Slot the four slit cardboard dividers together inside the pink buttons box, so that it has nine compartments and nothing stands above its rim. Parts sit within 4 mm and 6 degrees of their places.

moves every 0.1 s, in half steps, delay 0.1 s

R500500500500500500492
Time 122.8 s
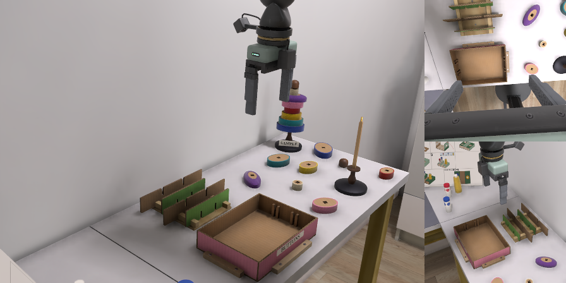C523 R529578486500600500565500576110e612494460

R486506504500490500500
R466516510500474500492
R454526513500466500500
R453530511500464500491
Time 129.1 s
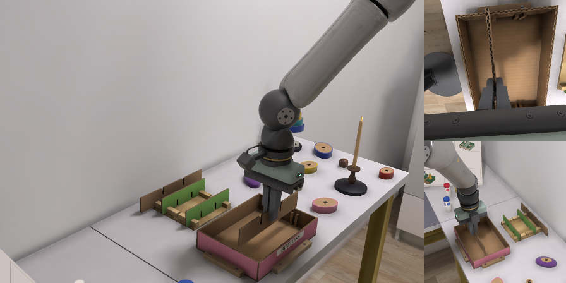C523 R531630462500600500424500565003e595508471

R500518500
R500524500
R500528500
R501532502
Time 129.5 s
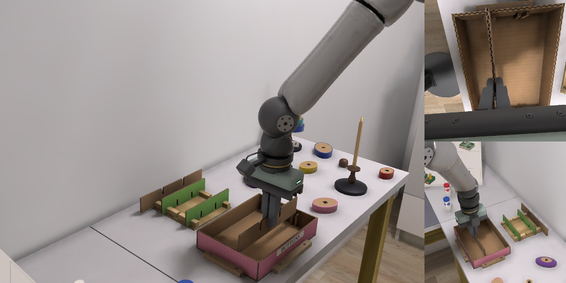C523 R531634462500600500424500565003e594510471

R498534501
R500530500
R500524500
R500512500
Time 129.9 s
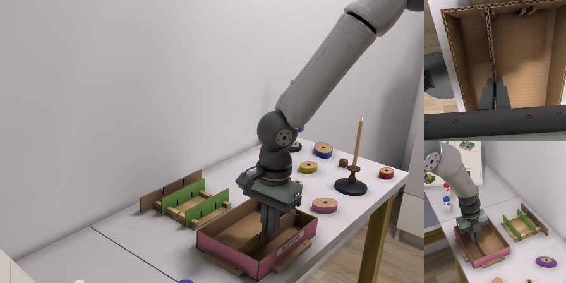C523 R532642462500600500424500565003e589514472

hold
R500502500
hold
R500502500500500500517
hold
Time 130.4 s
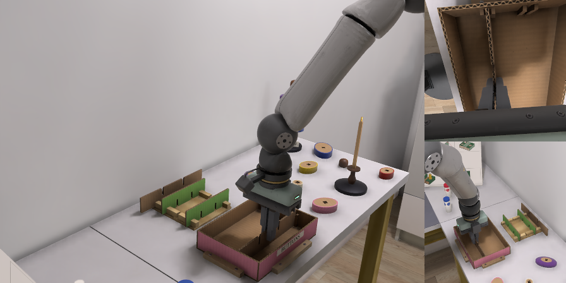C523 R531642462500600500424500565003e589514472

hold
hold
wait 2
R500460500
R497426502
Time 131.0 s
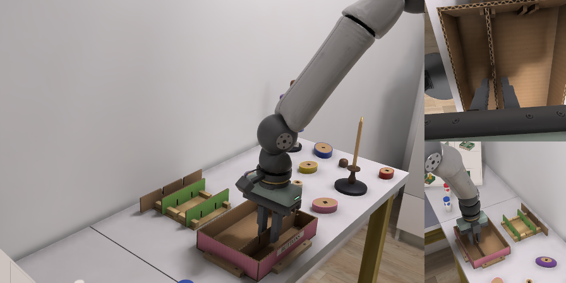C523 R532641462500600500424500565020e591513471

R480426517501500502500
R458450535
R439474553e489526528
R423490565501500502500e472546534
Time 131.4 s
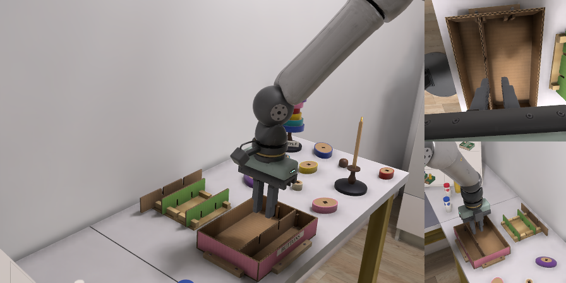C523 R527628466500600501424499565020e595509472

R416500574
R416502574502500503500
R415506572
R415506572
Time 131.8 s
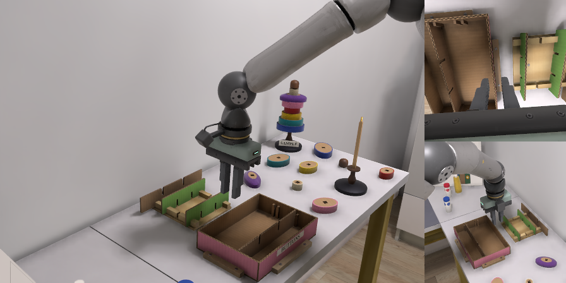C523 R507627483498600501424498565020e585525480

R414508573502500503500
R415510572
R423512562
R433514556504500502500
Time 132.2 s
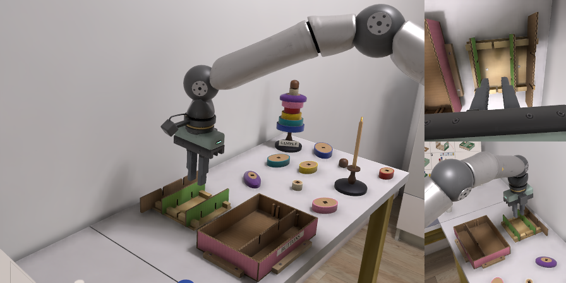C523 R488629499497600502424497565020e573546481

R449516543
R466518528502500503500
R481512514
hold
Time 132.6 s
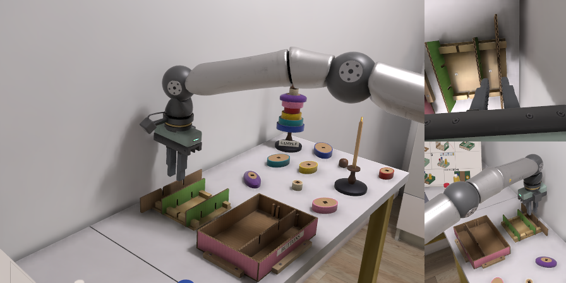C523 R479632507496600503424495565020e567561478

R497500499
hold
hold
R500518500
R498540501
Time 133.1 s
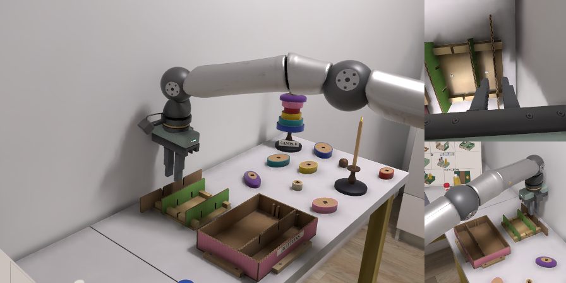C523 R478632507495600503424494565020e566564477

R497544502
R498532504
R502528503
R504520502497500495480
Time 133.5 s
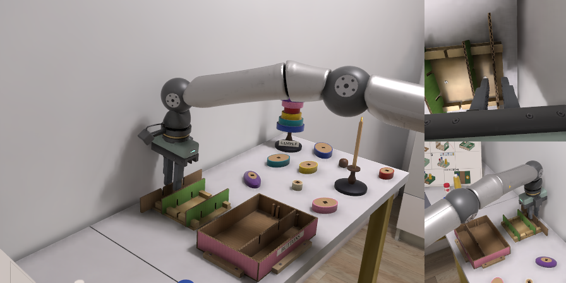C523 R478639507493600505424492565020e566566477

R504512502
hold
hold
hold
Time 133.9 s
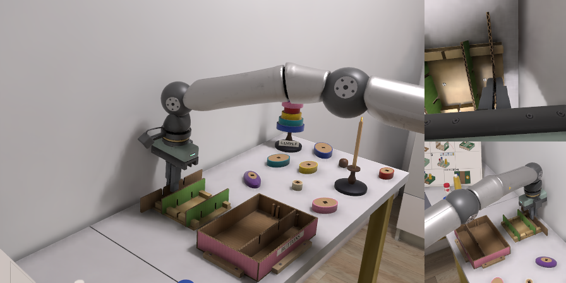C523 R478640507494600505424492565003e566567477

hold
R504484502
R507458500
R513428494
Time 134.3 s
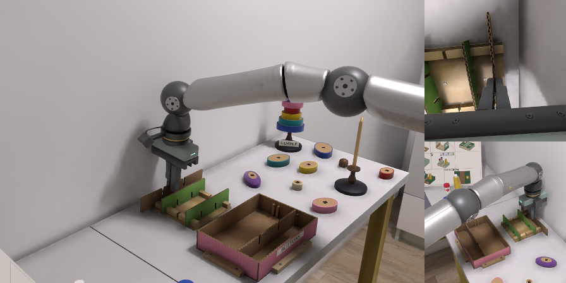C523 R478636508495600504424494565003e566564478

R520426483
R537448465499500498500
R556468453e550392523
R567482444497500499500e553400517
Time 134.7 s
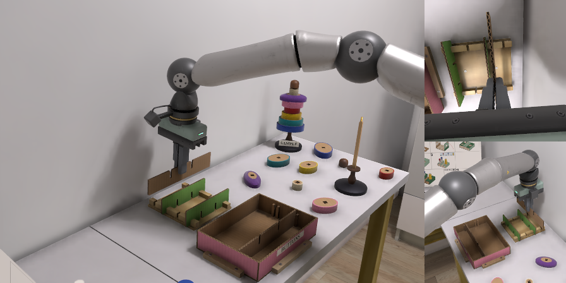C523 R486625501496600504424495565003e574543481

R572490438496500498500e550410504
R575496434
R575502434498500497500
R573506436
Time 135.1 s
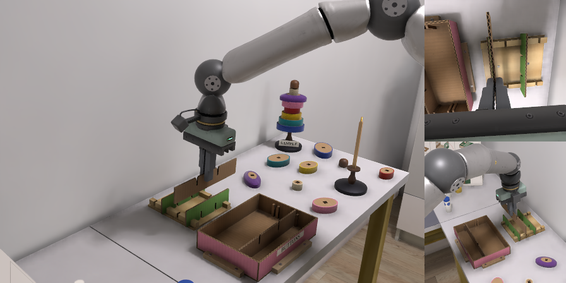C523 R502624487497600502424496565003e585525480

R573508436498500497500
R571512439
R566516443498500497500
R549518458
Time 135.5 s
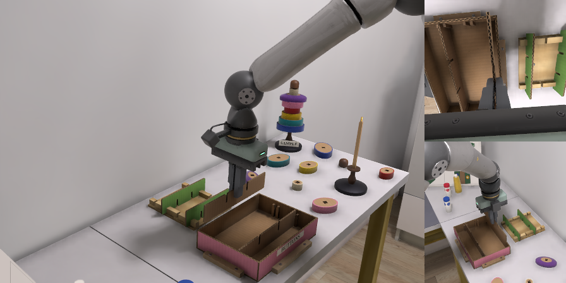C523 R516626475498600501424498565003e590516476

R527518476496500498500
R513512490
hold
hold
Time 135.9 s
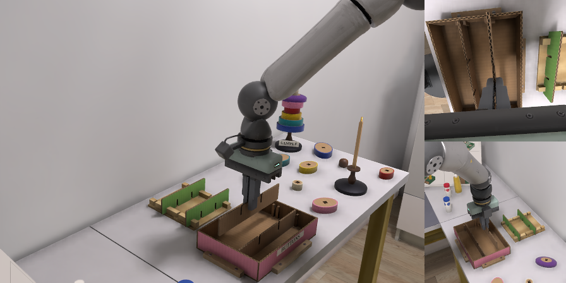C523 R522629470500600499424500565003e592513475

R498500501
hold
hold
R500510500
R500520500
